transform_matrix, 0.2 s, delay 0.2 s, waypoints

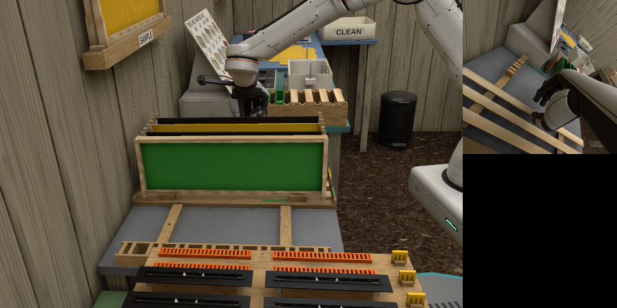R 599 -356 45, 0 -1 -100, -19 -98 1, 26, tips 21 43 176, 34 90 178, 9 90 178, -14 57 94, -30 56 85. Base. Camera 703 847 537, -5 -91 -42, -100 8 -5
matrix: 0.982 -0.190 0.000 0.599 -0.190 -0.982 -0.006 -0.356 0.002 0.006 -1.000 0.045; gripper: 0.026; thumb: 0.021 0.043 0.176; index: 0.034 0.090 0.178; middle: 0.009 0.090 0.178; ring: -0.014 0.057 0.094; little: -0.030 0.056 0.085
base: 0.000 0.000 0.000

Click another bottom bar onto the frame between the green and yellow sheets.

matrix: 0.980 -0.198 0.002 0.598 -0.198 -0.980 -0.006 -0.356 0.003 0.006 -1.000 0.022; gripper: 0.025; thumb: 0.020 0.043 0.176; middle: 0.008 0.089 0.178
